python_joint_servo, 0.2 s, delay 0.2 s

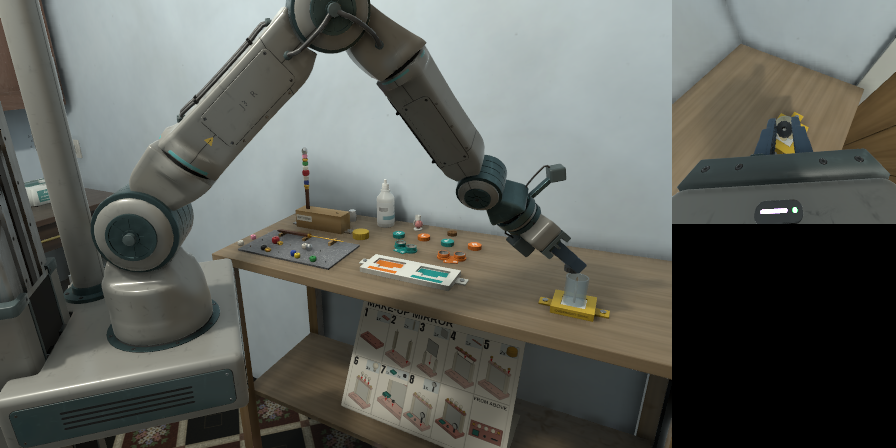R joints 11 40 8 103 -139 15 -39, 736 -76 93, 73 -16 -67, -21 -98 0, 21. Torso joints 481. Base. Camera 176 -659 432, 23 91 -34, 97 -26 -5
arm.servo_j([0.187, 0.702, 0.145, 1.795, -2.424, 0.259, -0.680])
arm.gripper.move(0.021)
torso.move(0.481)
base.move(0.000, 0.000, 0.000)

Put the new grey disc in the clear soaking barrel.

arm.servo_j([0.194, 0.756, 0.155, 1.749, -2.437, 0.271, -0.679])
arm.gripper.move(0.000)
